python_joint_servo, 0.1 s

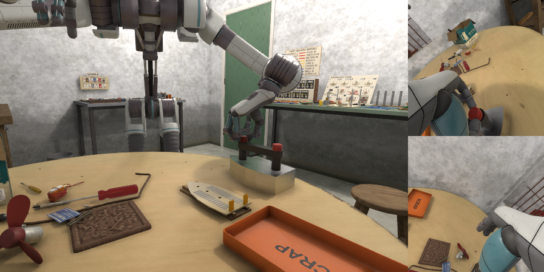R joints 81 58 -51 131 -127 93 -120, 613 -211 423, 0 0 -100, 100 0 0, 119, tips 21 -14 152, 30 130 154, 6 130 155. L joints 37 53 -31 108 83 -71 -54, 550 257 114, -1 1 -100, -13 99 2, 10, tips 24 -36 133, 27 -78 135, 9 -54 87. Torso joints 504. Base. Camera 1235 -54 291, -95 25 -21, 25 97 0
right.servo_j([1.405, 1.013, -0.897, 2.284, -2.212, 1.620, -2.089])
right.gripper.move(0.119)
right.move_thumb(0.021, -0.014, 0.152)
right.move_index(0.030, 0.130, 0.154)
right.move_middle(0.006, 0.130, 0.155)
left.servo_j([0.651, 0.933, -0.538, 1.884, 1.455, -1.231, -0.940])
left.gripper.move(0.010)
left.move_thumb(0.024, -0.036, 0.133)
left.move_index(0.027, -0.078, 0.135)
left.move_middle(0.009, -0.054, 0.087)
torso.move(0.504)
base.move(0.000, 0.000, 0.000)

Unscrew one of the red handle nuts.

right.servo_j([1.406, 1.013, -0.898, 2.283, -2.213, 1.620, -2.090])
left.servo_j([0.512, 0.977, -0.460, 2.001, 1.237, -1.027, -0.503])
left.gripper.move(0.000)
left.move_thumb(0.025, -0.041, 0.131)
left.move_index(0.028, -0.071, 0.133)
left.move_middle(0.009, -0.054, 0.083)
